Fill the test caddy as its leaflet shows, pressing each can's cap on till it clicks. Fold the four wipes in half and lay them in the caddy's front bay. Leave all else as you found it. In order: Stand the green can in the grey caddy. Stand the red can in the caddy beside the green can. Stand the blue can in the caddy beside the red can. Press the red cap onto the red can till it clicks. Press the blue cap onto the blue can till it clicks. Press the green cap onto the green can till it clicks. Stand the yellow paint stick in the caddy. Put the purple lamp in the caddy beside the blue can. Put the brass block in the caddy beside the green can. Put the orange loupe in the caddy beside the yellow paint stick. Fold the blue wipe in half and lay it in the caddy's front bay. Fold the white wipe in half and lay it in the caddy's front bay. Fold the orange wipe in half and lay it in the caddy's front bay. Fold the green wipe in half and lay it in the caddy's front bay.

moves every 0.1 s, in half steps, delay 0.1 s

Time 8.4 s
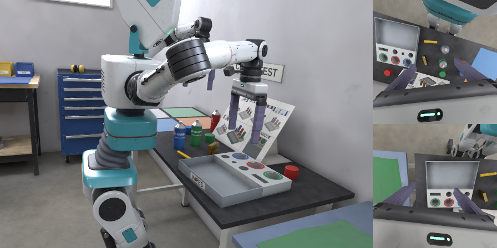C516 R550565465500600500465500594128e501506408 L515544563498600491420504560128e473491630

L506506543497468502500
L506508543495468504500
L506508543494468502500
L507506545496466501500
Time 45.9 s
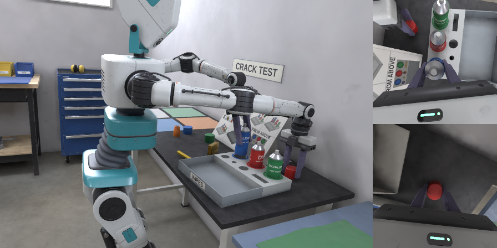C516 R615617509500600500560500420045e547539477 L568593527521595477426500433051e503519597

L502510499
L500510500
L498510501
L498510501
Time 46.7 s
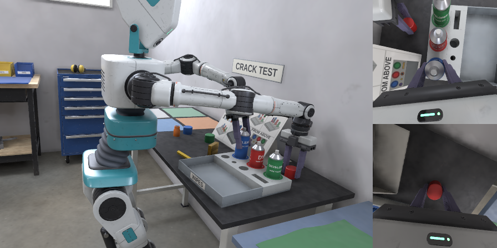C516 R615617509500600500560500420045e547539477 L568598527521595477426500433051e504522597

L499510498
L500510500
L500510500
L500510500
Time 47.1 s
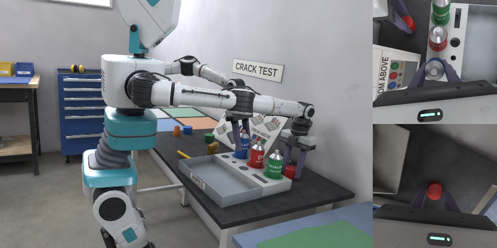C516 R615617509500600500560500420045e547539477 L568600527521595477426500433051e504523597

L500510500
L500510500
L500510500
L500510500
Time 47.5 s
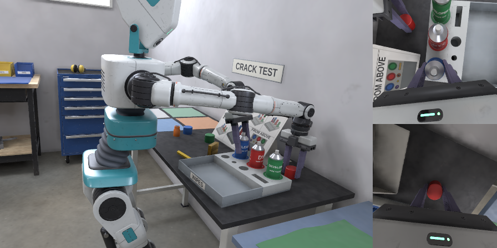C516 R615617509500600500560500420045e547539477 L568603527521595477426500433051e504524597

L498510501
L498510501
L500508500
L500508500
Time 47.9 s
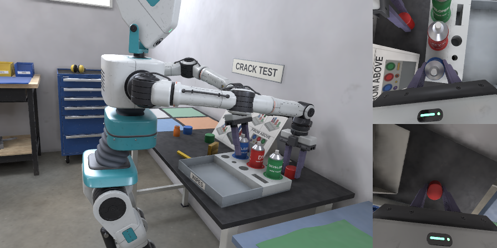C516 R614617509500600500560500420045e547539477 L568604527521595477426500433051e504525597

L500500500
hold
hold
hold
hold
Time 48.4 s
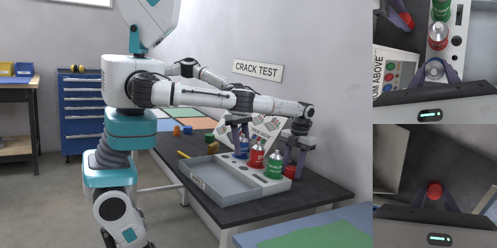C516 R615617509500600500560500420045e547539477 L568604527521595477426500433051e504525597

hold
R500500500500500500507 L500502500500500500523
hold
hold
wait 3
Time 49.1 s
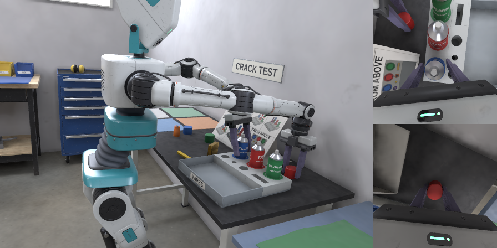C516 R615617509500600500560500420046e547539477 L568605527521595477426500433074e505525597

L500498500
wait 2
L500486503
L498470504
L494450505
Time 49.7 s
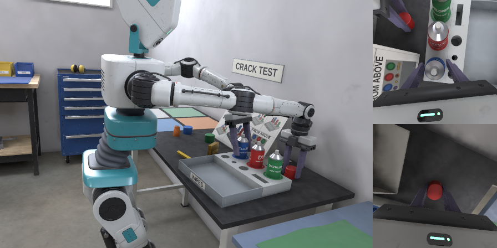C516 R615617509500600500560500420046e547539477 L568602527521595477426500433074e504523597

L491436507
L490430516
L486432521
L482444532
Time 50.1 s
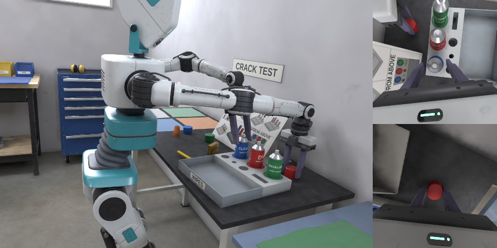C516 R615617509500600500560500420046e547539477 L566588530521595477426500433074e502515602

R500498500 L473460544501500502500
R500488500 L466478557
R500474500 L462492568
R500458500 L458500573502500503500
